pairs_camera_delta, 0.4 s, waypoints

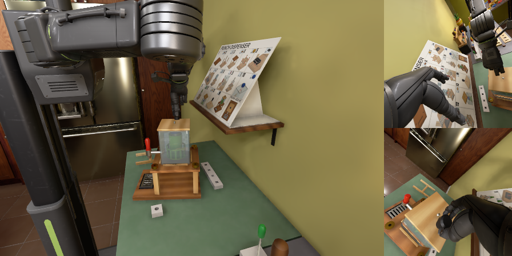R -59 -61 714, 4 96 27, -14 -26 96, 25, tips 12 20 104, 21 57 105, 4 58 105, -9 36 47, -18 35 43. L 4 -315 809, 2 93 36, -73 -23 65, 79, tips 12 7 104, 20 -86 105, 6 -85 105, -8 -33 55, -18 -33 50. Base. Camera 549, -2 -93 -36

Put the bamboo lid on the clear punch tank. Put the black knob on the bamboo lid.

R: position x=-14 y=-13 z=+26 rotation rx=+0.3 ry=-6.3 rz=-2.3 grip=-15 thumb thumb_x=+1 thumb_y=+18 thumb_z=-5 index index_x=-2 index_y=-10 index_z=-3 middle middle_x=+0 middle_y=-7 middle_z=-2 ring ring_x=+0 ring_y=-1 ring_z=+0 little little_x=+1 little_y=-1 little_z=+0 | L: position x=+0 y=+0 z=+1 grip=+1 thumb thumb_x=+0 thumb_y=-1 thumb_z=+0 index index_x=+0 index_y=+0 index_z=+0 middle middle_x=+0 middle_y=+0 middle_z=+0 ring ring_x=+0 ring_y=+0 ring_z=+0 little little_x=+0 little_y=+0 little_z=-1 | base forward=+0 left=+0 turn_left=+0.0
